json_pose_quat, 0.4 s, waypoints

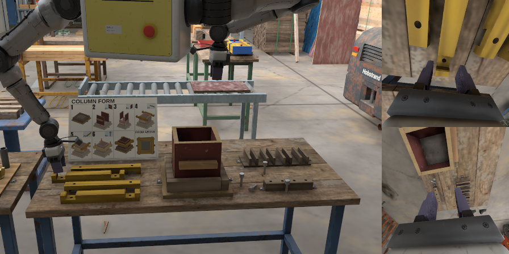R 350 -199 449, -2 5 -100, 95 30 0, 40. L 135 412 69, 3 -13 -99, -95 -30 1, 49. Camera -1210 -423 826, 91 19 -36, 21 -98 2
{"right": {"position": [0.350, -0.199, 0.449], "rotation": [0.020, -0.590, -0.807, -0.015], "gripper": 0.040}, "left": {"position": [0.135, 0.412, 0.069], "rotation": [0.042, 0.806, -0.589, 0.053], "gripper": 0.049}}

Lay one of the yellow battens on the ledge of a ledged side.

{"right": {"position": [0.350, -0.199, 0.450]}, "left": {"position": [0.135, 0.424, 0.070]}}
